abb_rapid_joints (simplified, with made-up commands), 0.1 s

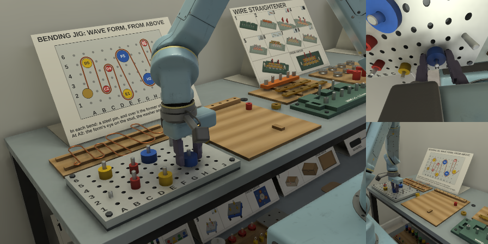R joints -14 29 29 126 -36 37 52, 377 243 40, -1 0 -100, 3 -100 0, 33. Torso joints 458. Camera -156 589 368, 78 -51 -37, -57 -82 -6
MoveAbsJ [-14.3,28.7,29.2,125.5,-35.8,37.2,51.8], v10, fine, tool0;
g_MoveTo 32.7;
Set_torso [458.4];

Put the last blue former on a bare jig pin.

MoveAbsJ [-14.8,29.2,28.7,125.6,-36.2,36.4,52.6], v40, fine, tool0;
g_MoveTo 0.9;
